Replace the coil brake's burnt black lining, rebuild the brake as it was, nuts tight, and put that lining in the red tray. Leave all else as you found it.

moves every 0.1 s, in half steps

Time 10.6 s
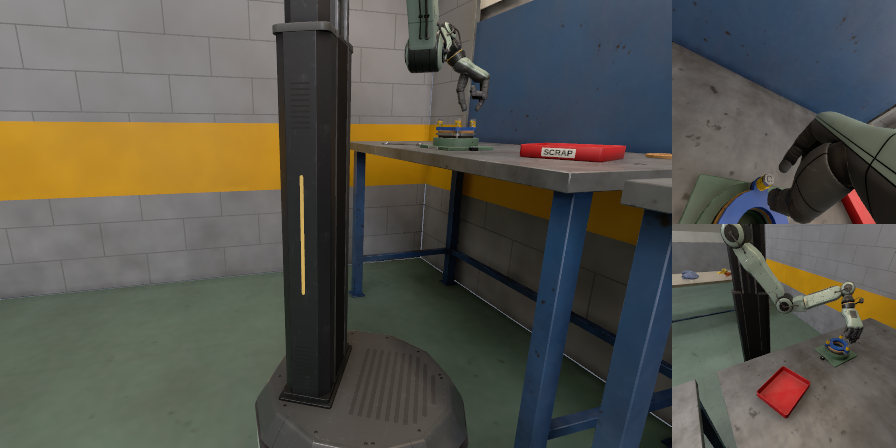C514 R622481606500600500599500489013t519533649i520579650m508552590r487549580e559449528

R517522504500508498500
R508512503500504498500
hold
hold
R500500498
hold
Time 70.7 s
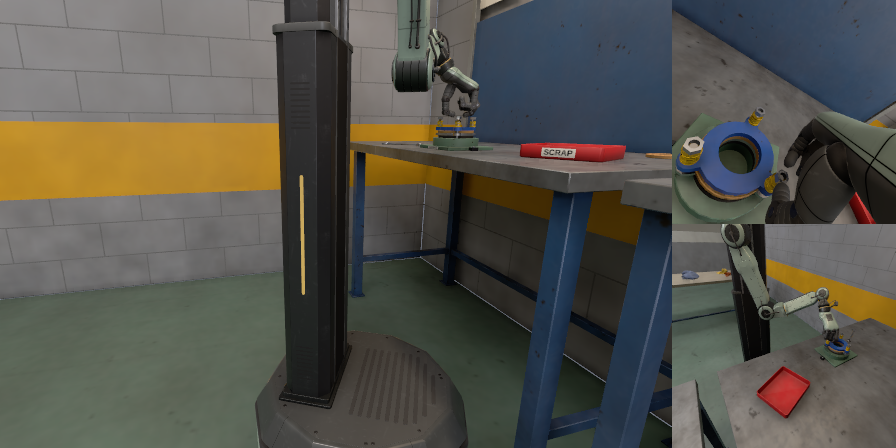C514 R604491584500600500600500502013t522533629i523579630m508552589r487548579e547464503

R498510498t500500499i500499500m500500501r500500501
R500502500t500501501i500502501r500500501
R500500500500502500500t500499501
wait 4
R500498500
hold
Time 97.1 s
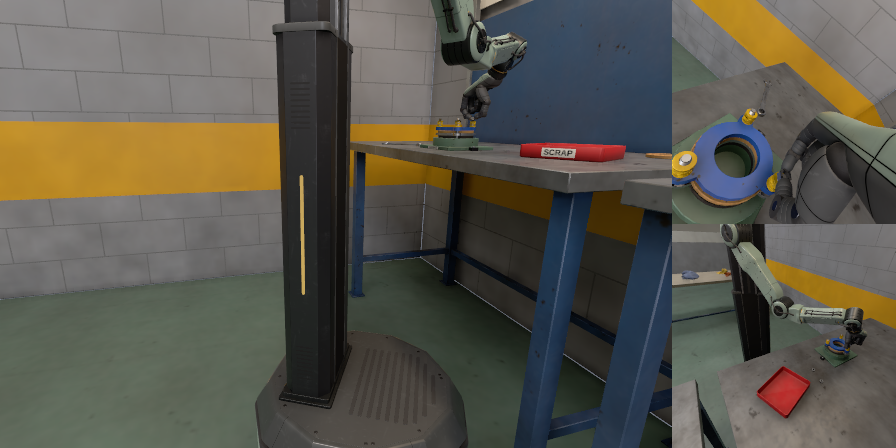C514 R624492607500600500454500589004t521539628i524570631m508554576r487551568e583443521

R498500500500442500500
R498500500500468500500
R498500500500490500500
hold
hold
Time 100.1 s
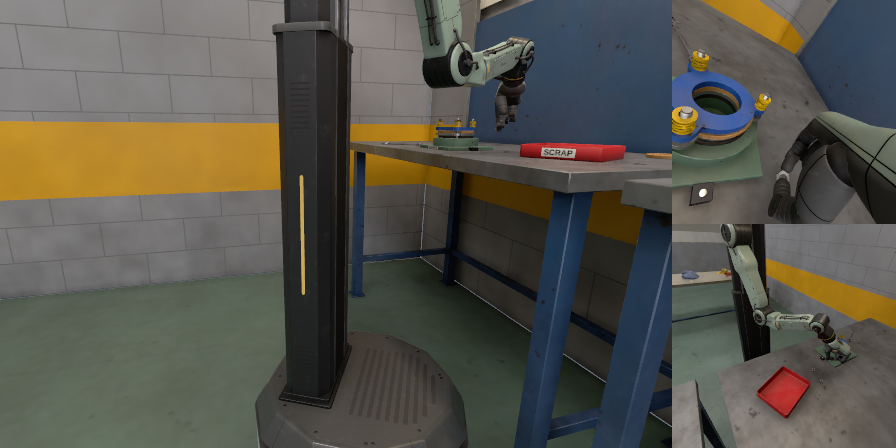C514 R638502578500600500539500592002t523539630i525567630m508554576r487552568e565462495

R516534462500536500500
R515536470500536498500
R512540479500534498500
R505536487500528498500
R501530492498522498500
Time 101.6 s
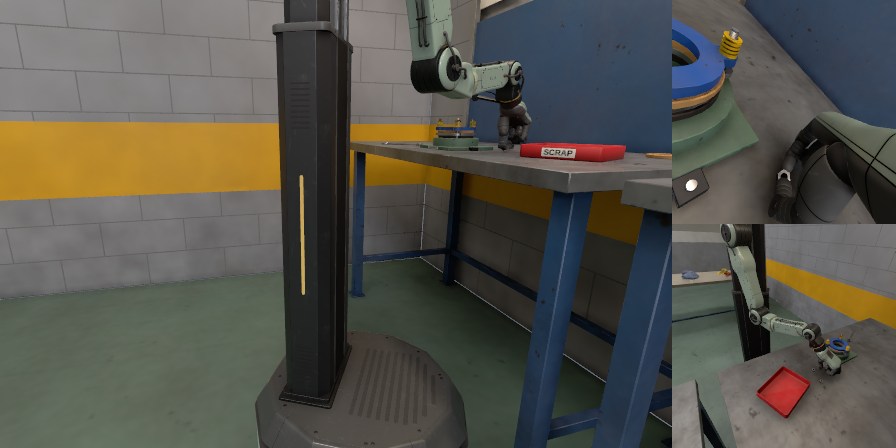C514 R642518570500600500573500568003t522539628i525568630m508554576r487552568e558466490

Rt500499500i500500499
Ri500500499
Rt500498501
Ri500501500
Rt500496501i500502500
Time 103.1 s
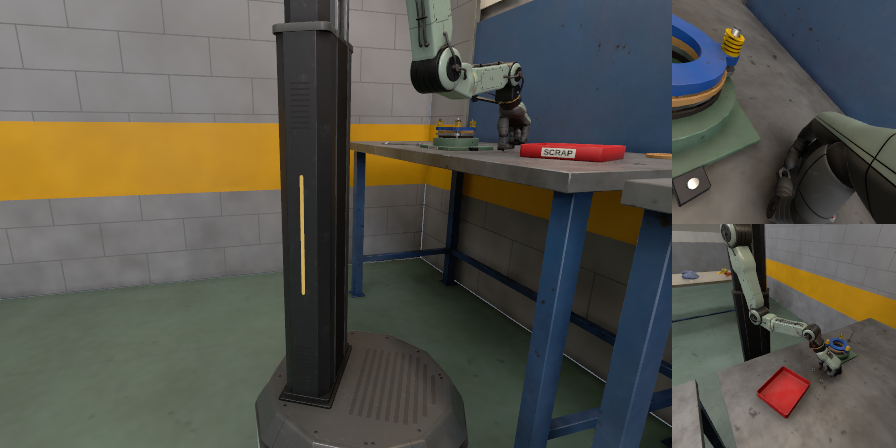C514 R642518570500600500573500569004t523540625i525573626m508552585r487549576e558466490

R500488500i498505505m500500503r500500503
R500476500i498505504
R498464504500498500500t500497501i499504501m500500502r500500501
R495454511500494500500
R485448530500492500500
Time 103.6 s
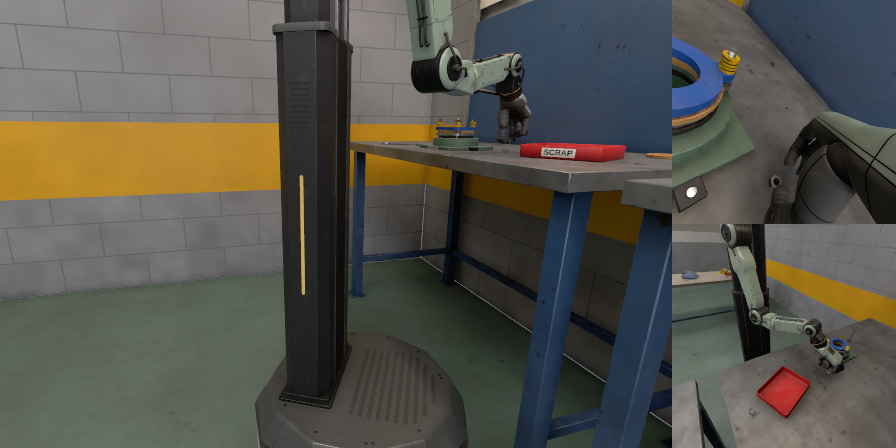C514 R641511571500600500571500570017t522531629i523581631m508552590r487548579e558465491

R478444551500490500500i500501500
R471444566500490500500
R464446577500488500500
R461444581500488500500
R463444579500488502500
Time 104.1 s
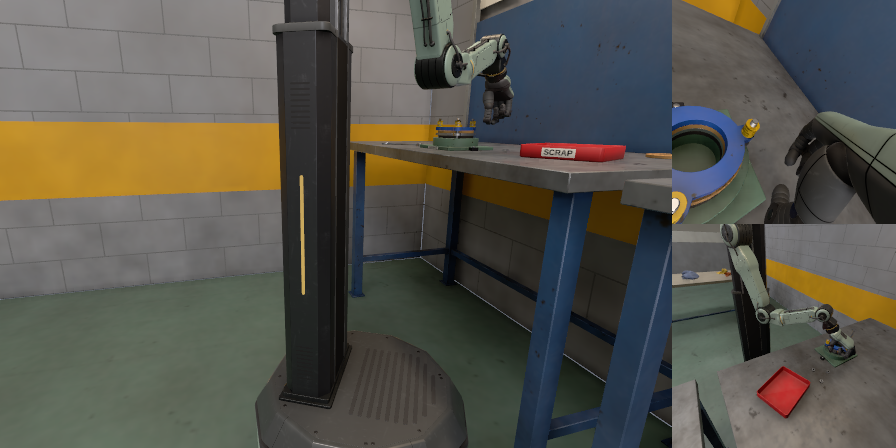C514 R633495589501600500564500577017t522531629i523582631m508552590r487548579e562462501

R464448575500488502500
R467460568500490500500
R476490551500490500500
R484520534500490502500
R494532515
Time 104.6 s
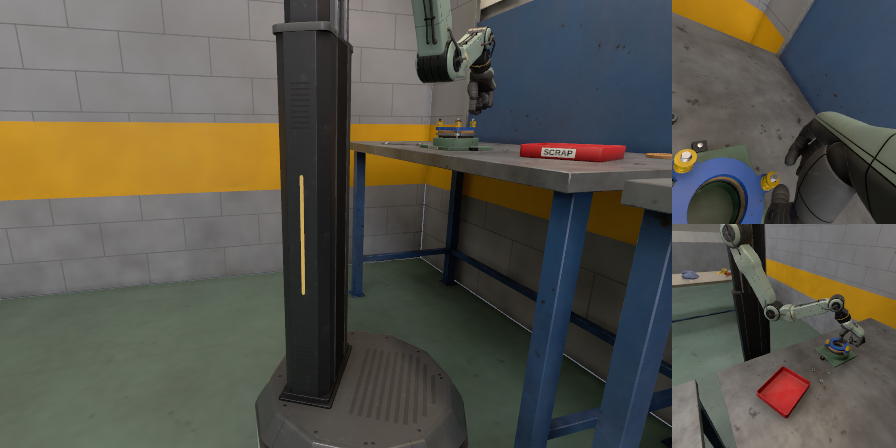C514 R625489606500600499556501583017t522531629i523582631m508552590r487548579e564457511

R498534502502498500500
R500534498
R500528498
R500516500
hold
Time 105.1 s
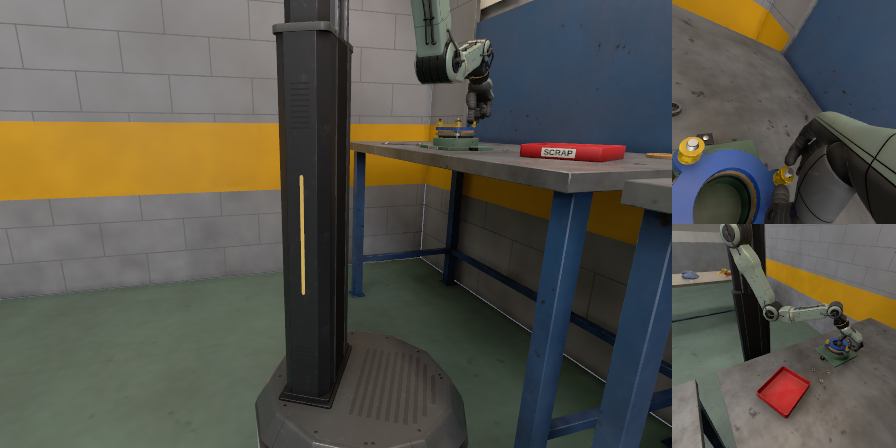C514 R624497606500600500555500584017t522531629i523582631m508552590r487548579e563458510

hold
hold
Rt500503500i500496500
Rt500505500i501495500
Ri501495500
Ri501495500
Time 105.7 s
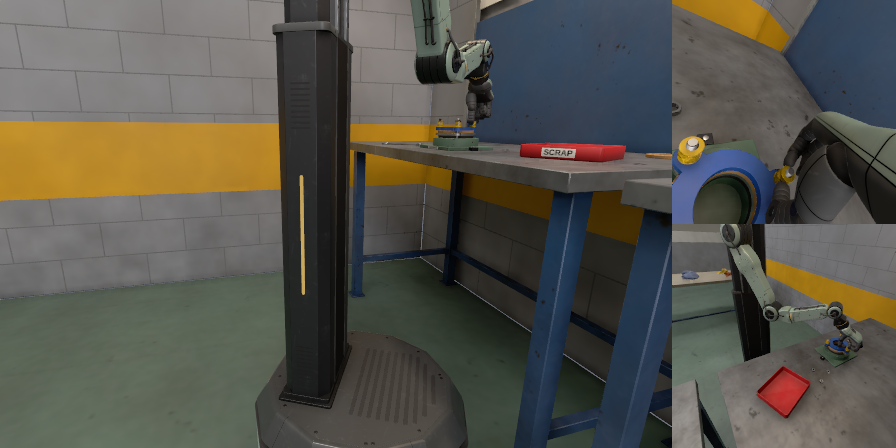C514 R625497606500600500555500584011t522535629i524577631m508552590r487548579e563458510

Ri500495500
Rt500502500i500495500
Rt500503500i500498500
Rt500500499i500498499
Rt500502498i501496497m500500497r500500498
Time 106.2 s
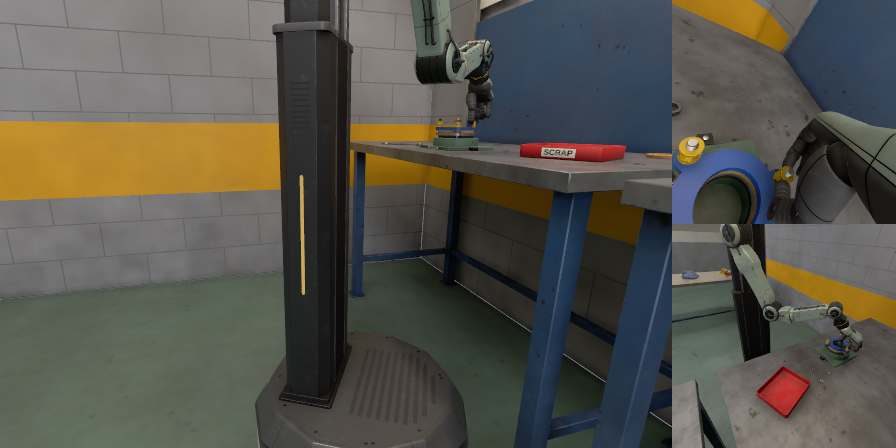C514 R625497606500600500555500584007t522537629i524573631m508552590r487548579e563458510

Rt500505497i501493496m500499496r500500496
R500492500t501506498
R500478500t501506498i501493497m500500496r500500496
R500468498m500500496r500500497
R500464498m500500496r500500497
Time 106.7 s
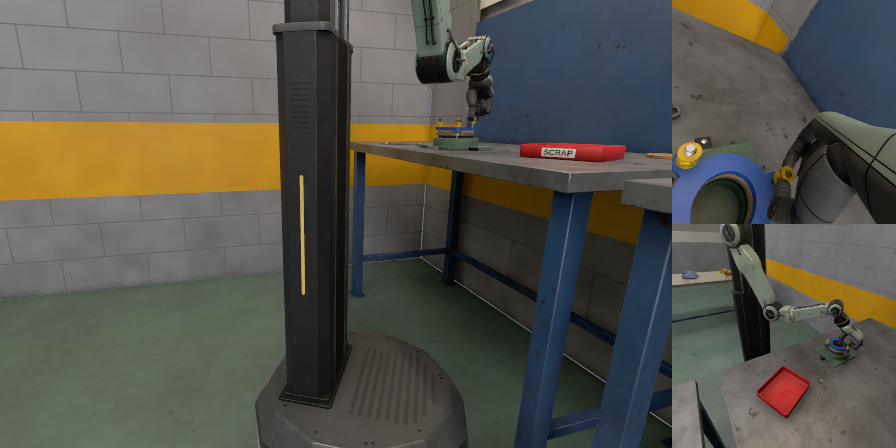C514 R625493606500600500555500584006t523537628i524572630m508552584r487548574e564458510

R500462500i501492497m500500496r500501497
R502460502t500506498m500500496r500501497
R515476504500502500500
R536508512500504500500m500501497r500501497
R552540518500506500500
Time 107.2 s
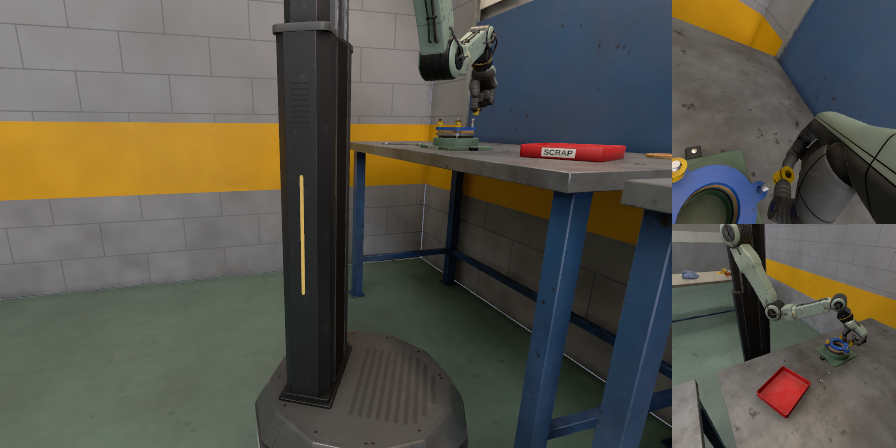C514 R628487607500600500556500583005t522537628i524572631m508552578r487550570e567455513

R561564519500506500500
R559576520500504500500m500501498r500502499
R556576518502504500500
R548568515502504498500
R533558510502504498500
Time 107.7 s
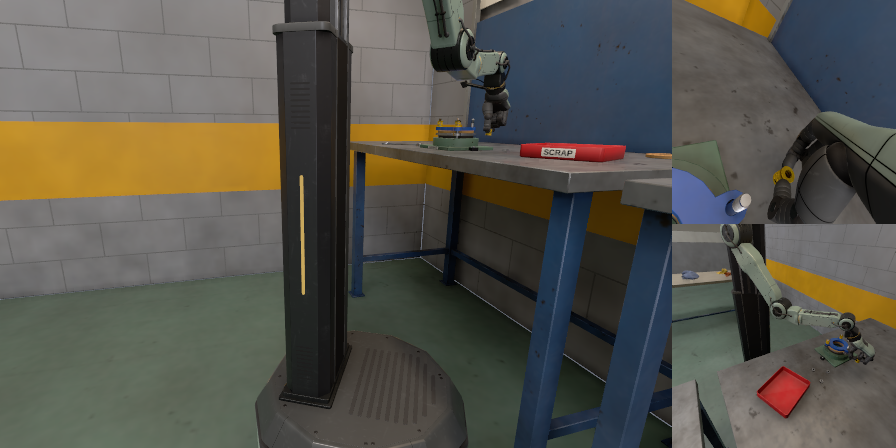C514 R644506613499600499560501580006t522537628i524572631m508554576r487552568e575449519

R521548506
R508536503502502498500
R502524500
R500520498
R500514498
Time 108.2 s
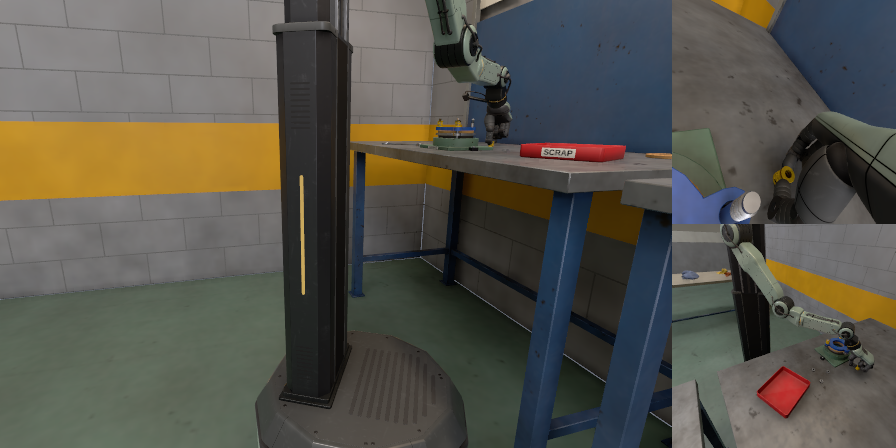C514 R647516614500600500561500579006t522537628i524572631m508554575r487552568e578446521

R500506500
hold
hold
Rt501504498i501495497
Rt500502499i500498499
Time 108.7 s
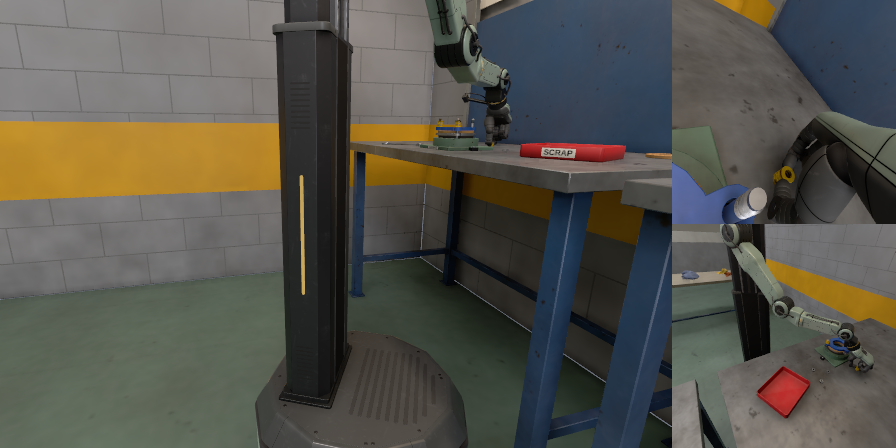C514 R647517614500600500561500579006t522537628i524572631m508554575r487552568e577446521

Rt500499500i500501500
hold
Rt500499500
Rt500499500i500501500
Rt500496500i500503499
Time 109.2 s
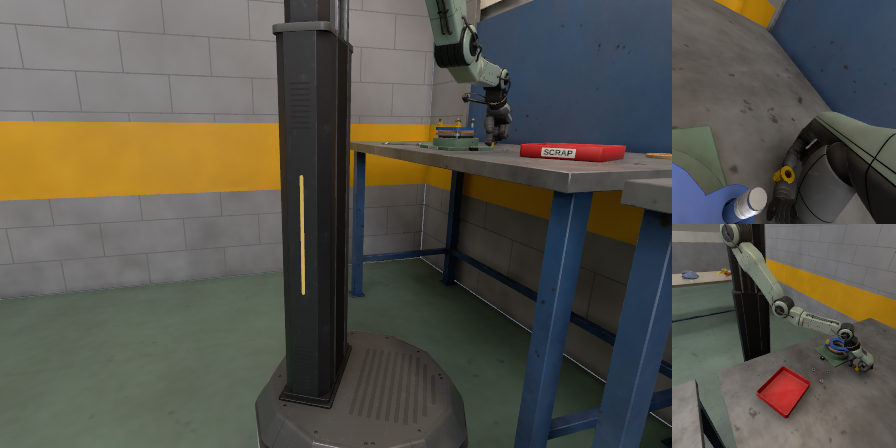C514 R647517614500600500561500579009t522536628i524574631m508554575r487552568e577447521

Rt500492502i499509500m500499504r500498503
Rt500494500m500499507r500497507
Rt500498500i499505500m500501508r500497508
R500496500t500502499m500500507r500499507
R500486500t500502500m500500507r500500505
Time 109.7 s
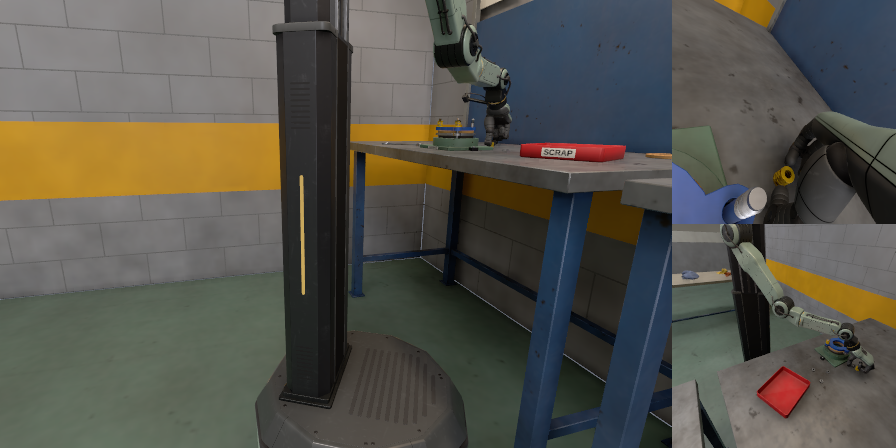C514 R647516614500600500561500579019t522530629i523582631m508553584r487549576e577447521

R500476500
R500470500r500500502
R500462500500498500500
R498450498500496500500m500500501
R494438499500494500500
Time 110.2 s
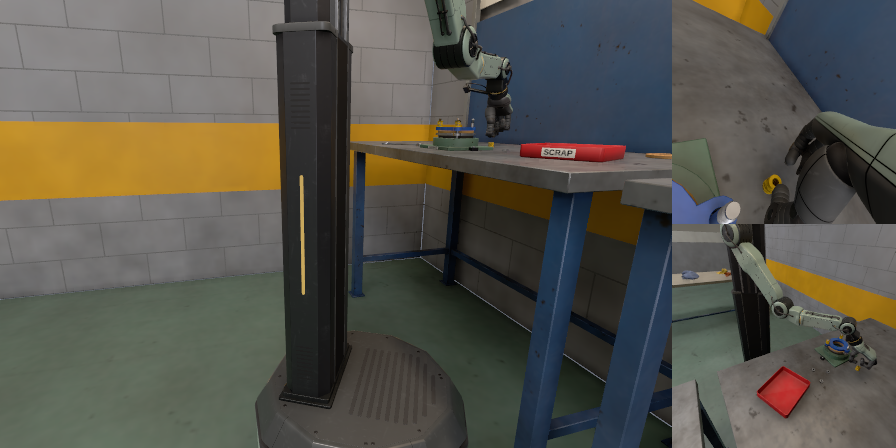C514 R646507614500600500560499580017t522531629i523582630m508553589r487549579e577448520

R480426500498492500500
R460422501498488500500
R436434499500488500500
R413452500500488502500
R401470499498488502500
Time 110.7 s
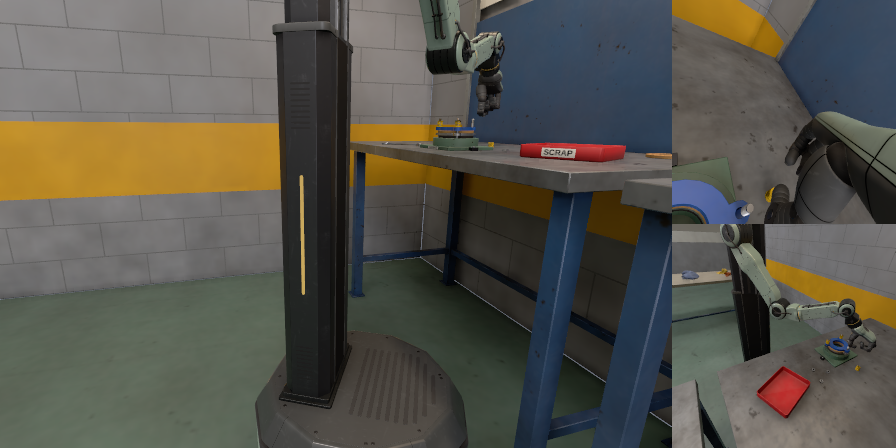C514 R633488613501600501551499586017t522531629i523582630m508553590r487549579e571452518

R397482500498490502500
R397488500498490502500
R399490499498490502500
R403496501498490502500
R416504502500492502500
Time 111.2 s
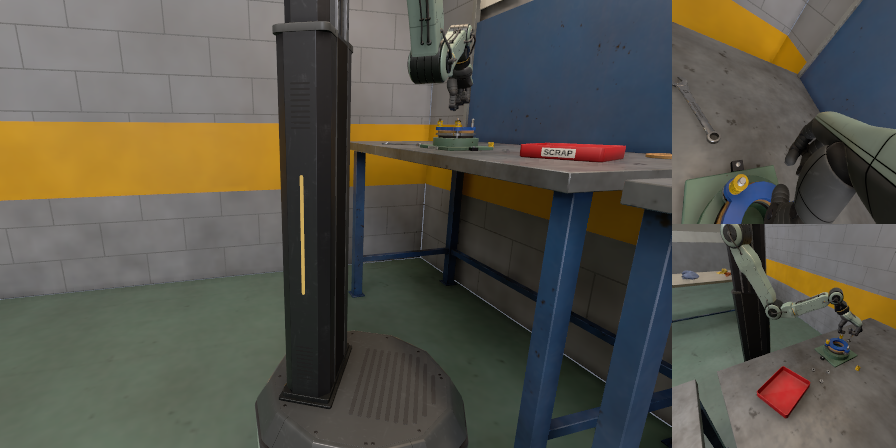C514 R605485613501600500543500590017t522531629i523582630m508553590r487549579e558458513

R442522501500492502500
R470540499498492500500
R488542499
R498536498
R500530500
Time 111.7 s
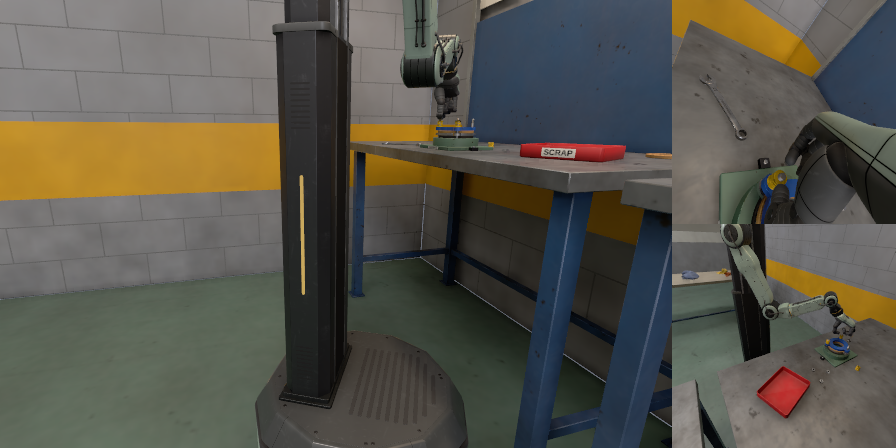C514 R596493613500600499539500592017t522531629i523582630m508553590r487549579e554461509

R500528500
R500518500
hold
hold
Rt500501500i500498500
Rt500505500i501495500
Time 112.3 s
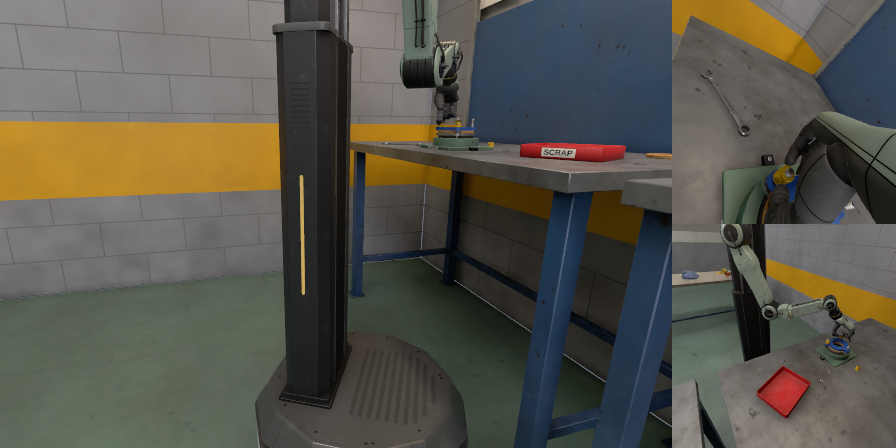C514 R596497613500600500539500592016t522531629i523581630m508553590r487549579e553461508

hold
Ri501495500
Ri500495500
Rt500501500i500495500
Rt500502500i501495500
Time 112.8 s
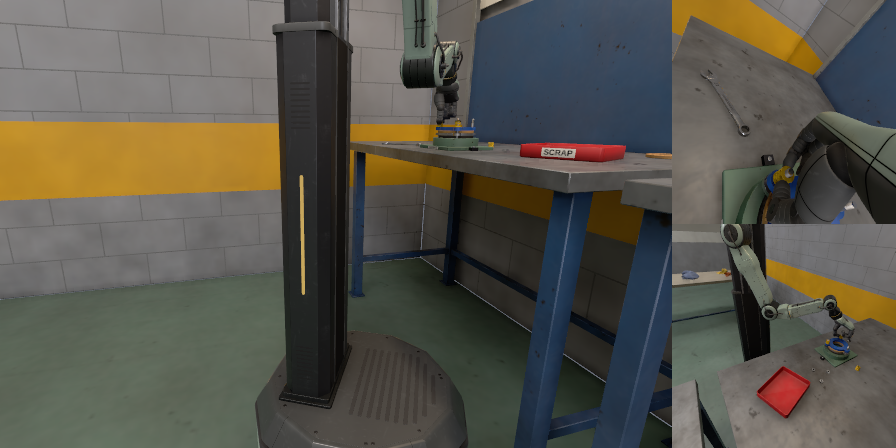C514 R596497613500600500539500592008t522536629i524573631m508553590r487549579e553461508

Rt500499500i500499500
Rt500501498i500498498m500500499r500500499
Rt501505497i501496497m500499496r500500496
R500498498t501507497i501494497
R500486498m500500496r500500496
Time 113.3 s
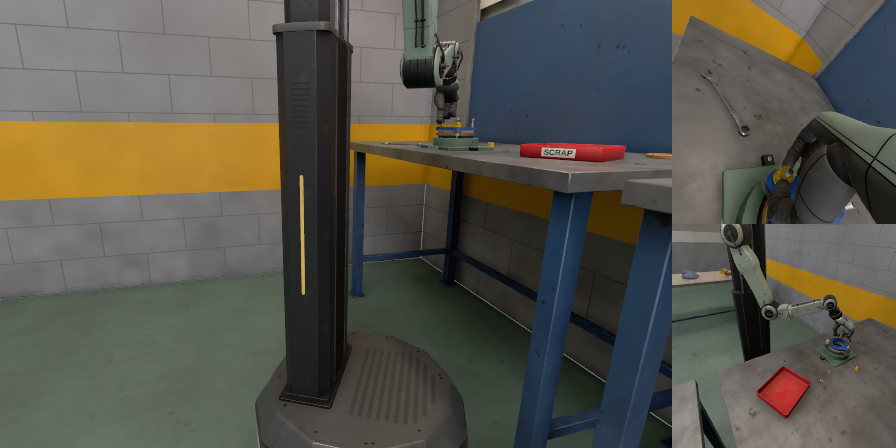C514 R596497613500600500539500592006t523537627i524573630m508552586r487549576e553461508

R500472500i501493498m500500496r500500497
R500464500t500506498m500500496r500500497
R498464500m500500496r500501497
R492464501500498502500i501493497m500500496r500501497
R484468504500494502500
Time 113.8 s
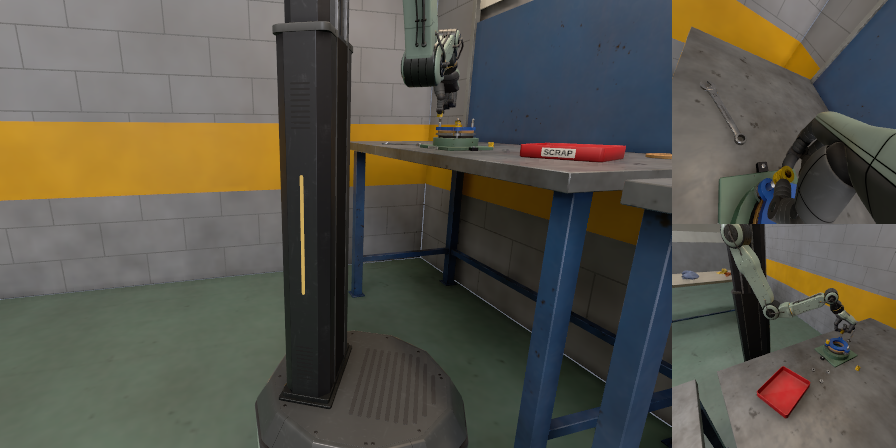C514 R595487613500600500538500593005t522538628i524572631m508552580r487550571e554460510

R465494508500492500500m500500497r500501497
R443526514500492500500
R428548518500492500500t501506498m500501498r500501498
R422558519500490500500
R431568516500488500500
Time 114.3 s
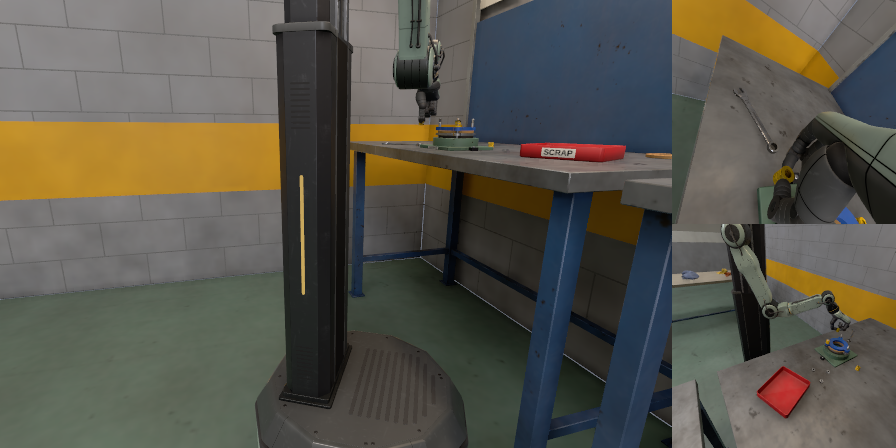C514 R578498618500600499529501596006t523538628i524572631m508553577r487551568e549462509

R449572512502490500500
R469568508502492500500
R484560504500494502500
R494544501502496502500
R498530500502496500500
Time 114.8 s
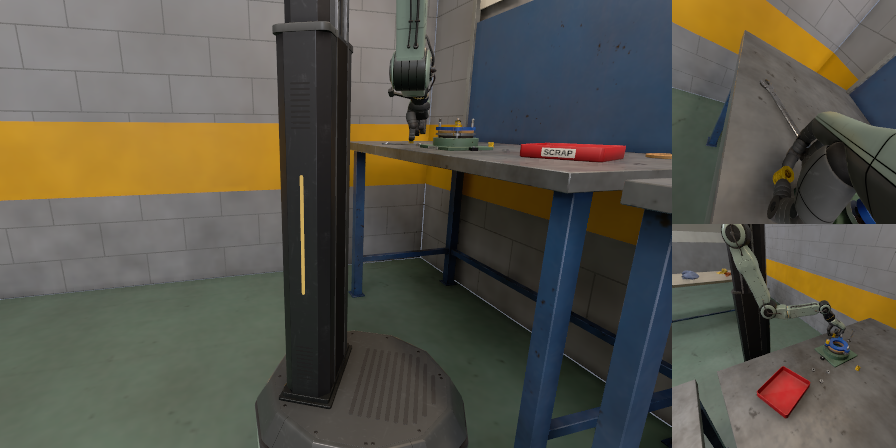C514 R572514619500600500523500597006t523538628i524572631m508553577r487551568e546463506

R500522500
R500516500
R500508500
hold
hold
Rt500504499i501494498m500501499
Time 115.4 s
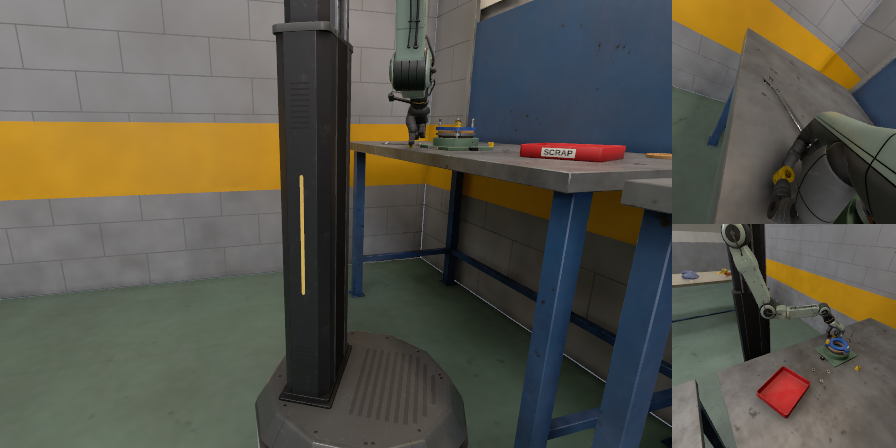C514 R571517619500600500522500597006t523538628i524572631m508553577r487551568e546463506

Rt500501499i500498499m500500499
Rt500499500i500501500m500499500
Rm500499501
Rt500499500i500501500
Rt500499500
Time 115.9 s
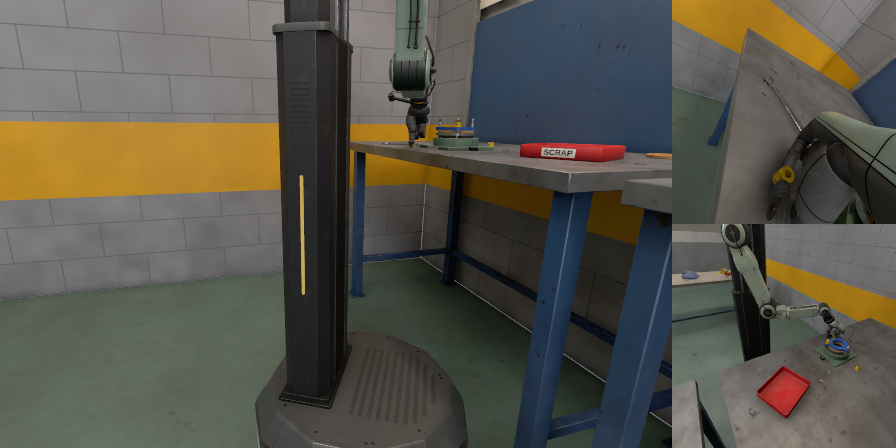C514 R571517619500600500522500597008t523536628i524574631m508553577r487551568e546463506

Rt500496500i499503499
Rt500492500i499509499m500500504r500499503
Rt500494500i499508499m500500507r500499506
Rt500498500i500504500m500500507r500497508
R500498500t500502500m500500507r500499507
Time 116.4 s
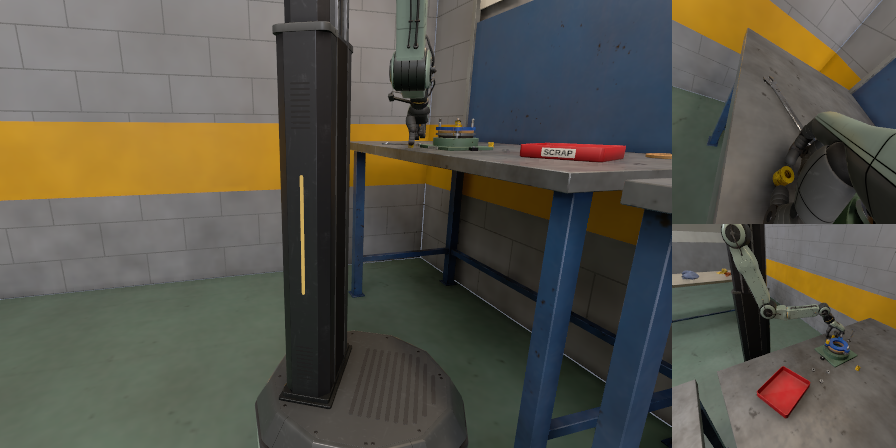C514 R571517619500600500522500597019t522530628i523582630m508553584r487549575e546463506

R500488500m500500506r500499505
R500474500r500500503
R500466500500502500500r500500502
R502460498500504500500
R507446493500506500500
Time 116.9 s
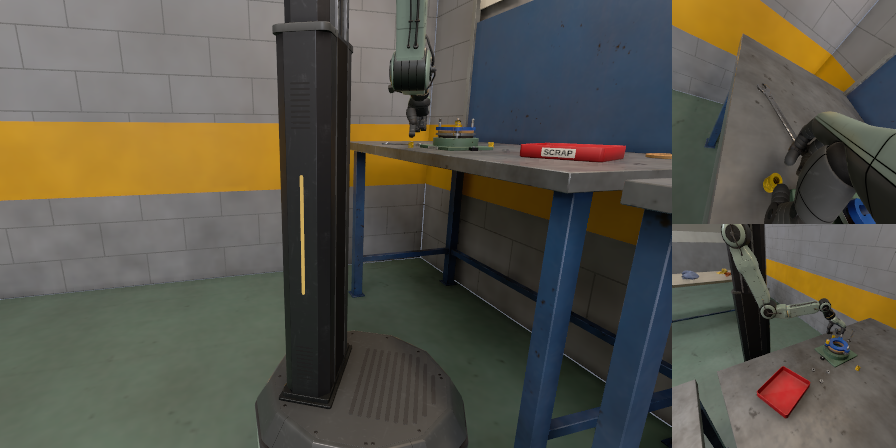C514 R572508619500600500524500597017t522531628i523581630m508553589r487549580e546463506

R514436484500510500500
R531432468500512500500
R547434450498514500500
R561448437498514500500
R568464428498514500500
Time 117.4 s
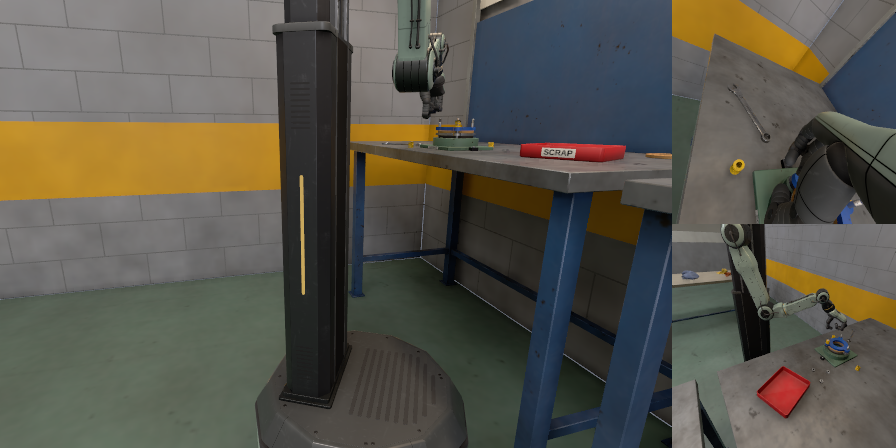C514 R584491606500600501536499593017t522531628i523581630m508553589r487549580e547464502

R572472425498514500500
R572474425498514500500
R568478428498512500500
R563486434498512500500
R547510452498512500500
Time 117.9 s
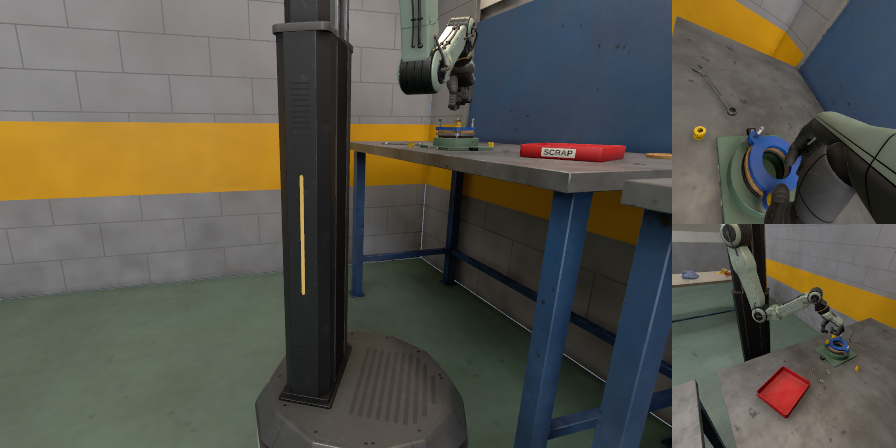C514 R602485588499600501548500588017t522531628i523581630m508553589r487549580e550466494

R527534471498510498500
R513542486500506498500
R504538496
R500532500
R500530500
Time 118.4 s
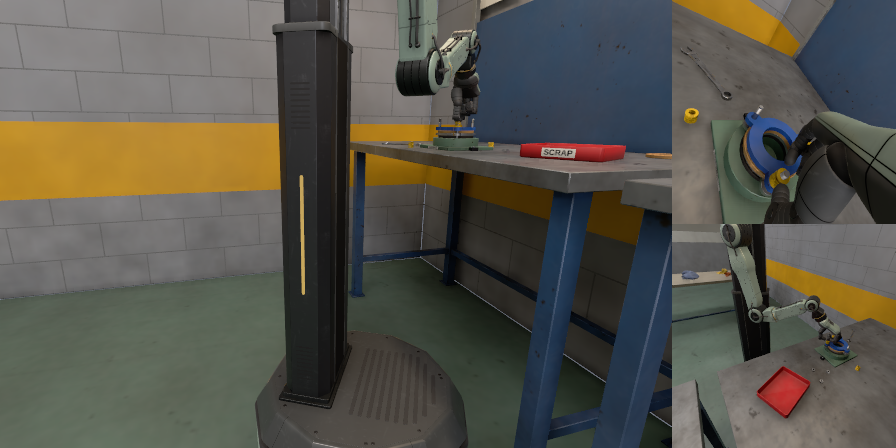C514 R605496585500600500551500586017t522531628i523581630m508553589r487549580e548467489

R500518500
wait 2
Rt500501500i500499500
Rt500504500i500495500
hold
Rt500504500i500495500
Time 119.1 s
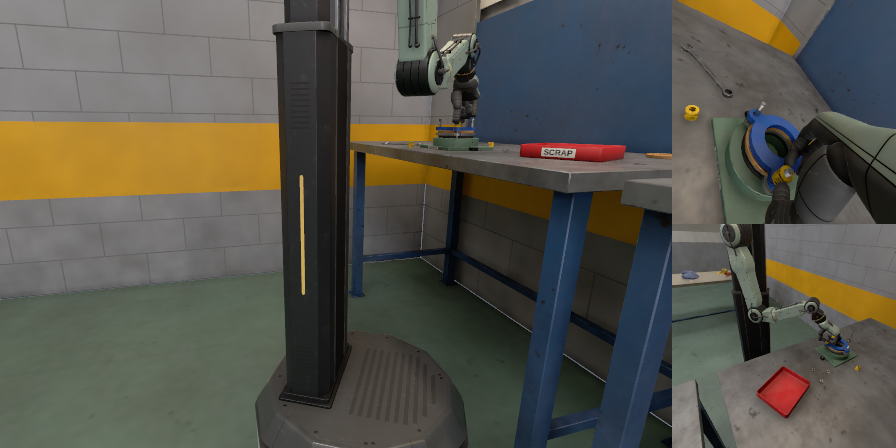C514 R605497585500600501551499586012t523534628i523578630m508553589r487549580e548468489

Ri501495500
hold
Rt500502500i501495500
Rt500499500i500499500
Rt500502499i500497498m500500498r500500497
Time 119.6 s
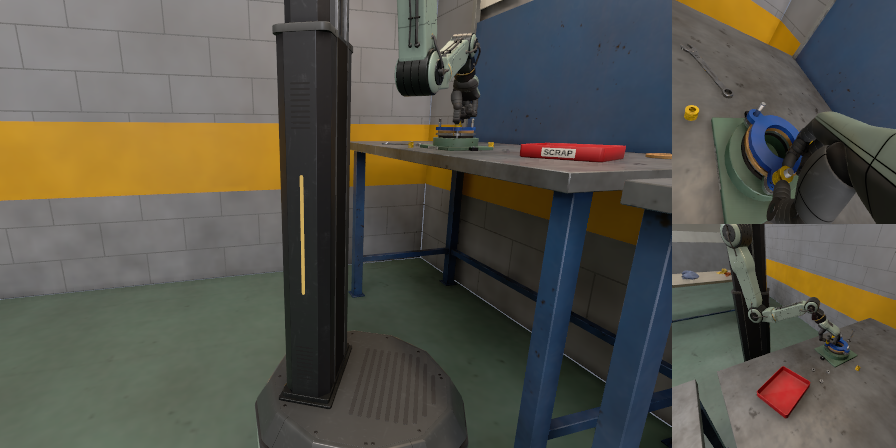C514 R605497585500600501551499586008t522536629i524573631m508553589r487549580e548468489

Rt501505497i501495496m500500496r500500496
Rt501506497i501495497
R500488500t501507498i501493498m500500496r500500497
R500474500m500500496r500500497
R500468500m500500496r500500497
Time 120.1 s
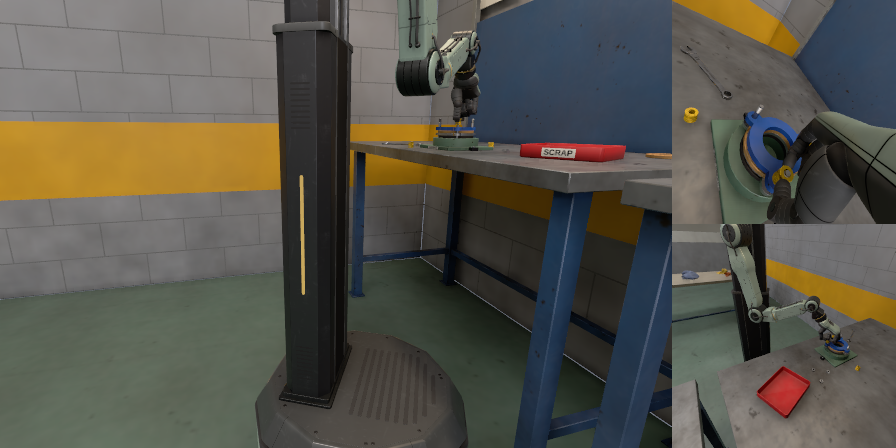C514 R605494585500600501551499586006t523537628i524572630m508553583r487549574e548467489

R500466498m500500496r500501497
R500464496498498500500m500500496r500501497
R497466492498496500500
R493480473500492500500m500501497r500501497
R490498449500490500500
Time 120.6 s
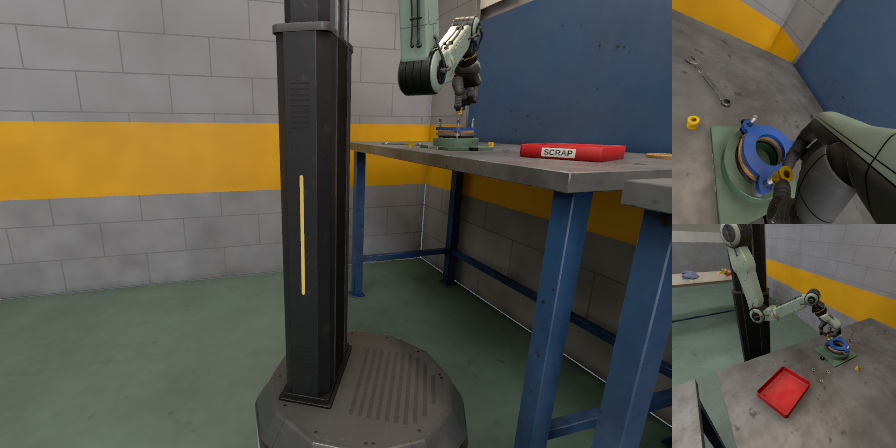C514 R604486582501600500548500588006t523537628i524572630m508553578r487550570e549467490

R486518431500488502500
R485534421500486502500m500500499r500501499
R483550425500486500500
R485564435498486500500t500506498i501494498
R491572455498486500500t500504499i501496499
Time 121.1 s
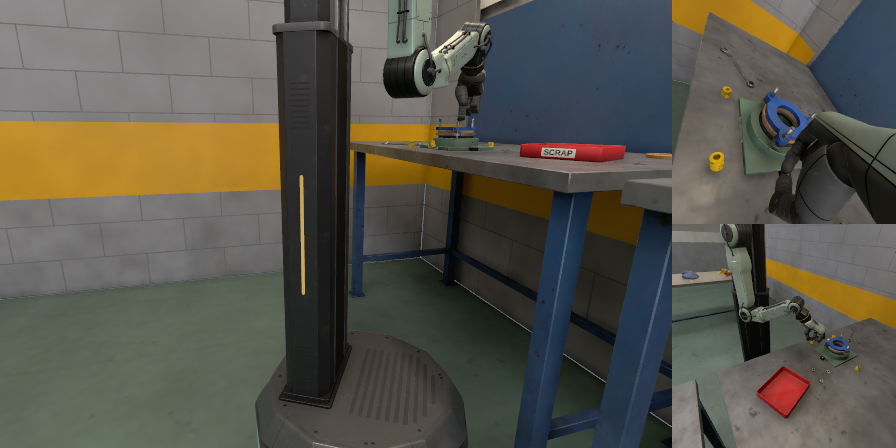C514 R600497563500600500536500593000t523543626i525566628m508554576r487551568e538470474

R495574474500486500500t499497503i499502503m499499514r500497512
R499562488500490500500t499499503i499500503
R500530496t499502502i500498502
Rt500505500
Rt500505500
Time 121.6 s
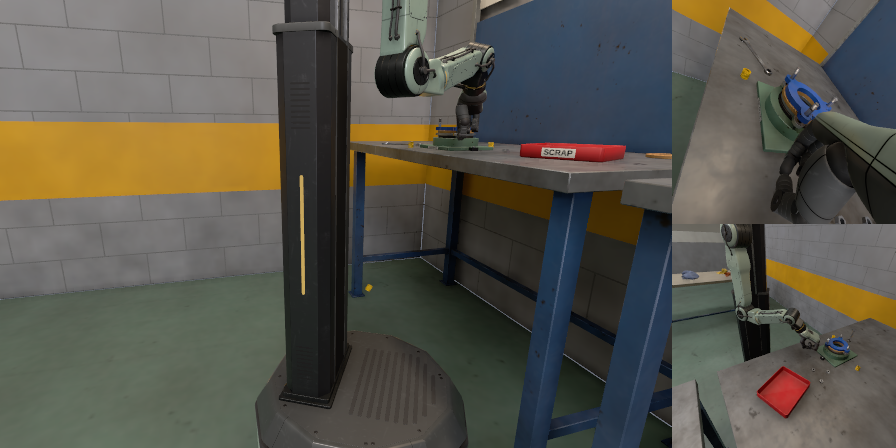C514 R599509559500600500529500596000t522546628i525563631m508552589r487548580e535470470

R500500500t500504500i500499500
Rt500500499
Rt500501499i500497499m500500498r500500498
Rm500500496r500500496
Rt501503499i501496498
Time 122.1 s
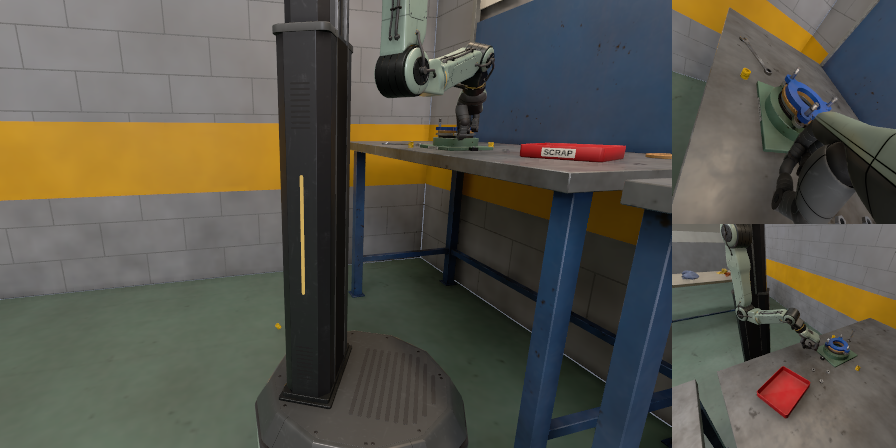C514 R599509559500600500529500596000t522547628i525562631m508552587r487548578e535470470

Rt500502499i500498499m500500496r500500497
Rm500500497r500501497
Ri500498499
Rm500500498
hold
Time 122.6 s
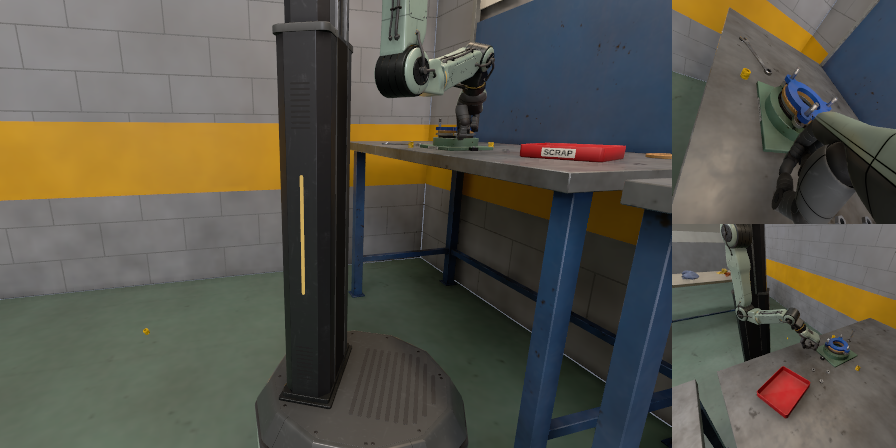C514 R599509559500600500529500596000t522547628i525562631m508553583r487549573e535470470

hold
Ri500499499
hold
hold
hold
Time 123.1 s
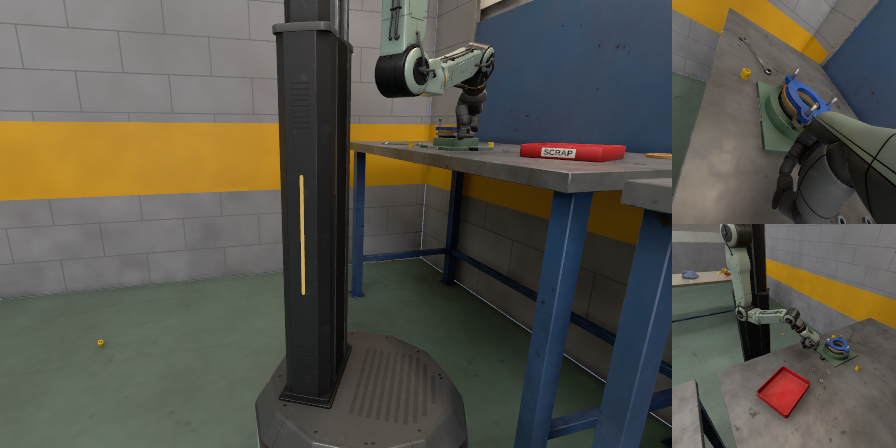C514 R599509559500600500529500596000t522547628i525562630m508553582r487549573e535470470

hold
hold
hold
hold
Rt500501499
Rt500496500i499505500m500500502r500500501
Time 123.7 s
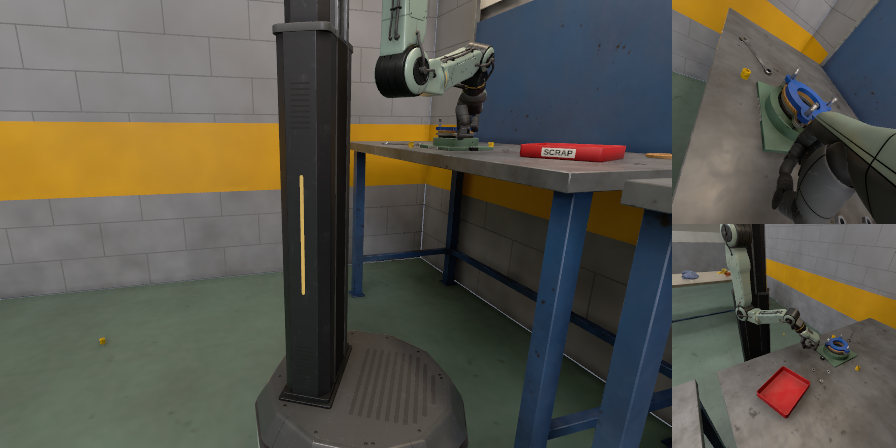C514 R599509559500600500529500596000t522547628i525562630m508553582r487549573e535470470

Rt500488502i498514501m500500503r500499504
Rt501484502i498519500m500502504r500499506
Rt500487502m500501504
Rt500494500
Rt500499499m500499503
